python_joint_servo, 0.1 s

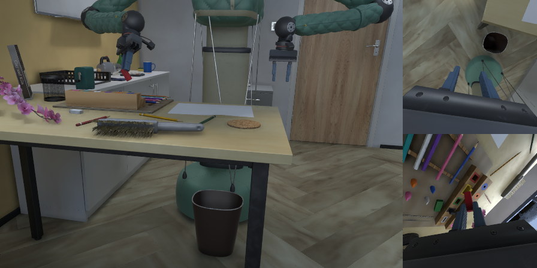R joints 18 54 -47 119 23 -65 -85, 665 -292 880, 56 5 -83, 51 76 39, 15. L joints 8 64 -53 134 41 -82 63, 383 291 842, 0 0 -100, 0 -100 0, 46. Torso joints 858. Base. Camera 1739 190 958, -95 -17 -27, -18 98 2
right.servo_j([0.322, 0.946, -0.812, 2.075, 0.409, -1.130, -1.478])
right.gripper.move(0.015)
left.servo_j([0.144, 1.115, -0.921, 2.346, 0.719, -1.428, 1.092])
left.gripper.move(0.046)
torso.move(0.858)
base.move(0.000, 0.000, 0.000)

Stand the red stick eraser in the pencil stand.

right.servo_j([0.468, 0.882, -0.977, 2.031, 0.331, -1.258, -1.782])
right.gripper.move(0.000)
left.servo_j([0.143, 1.116, -0.920, 2.346, 0.719, -1.427, 1.093])
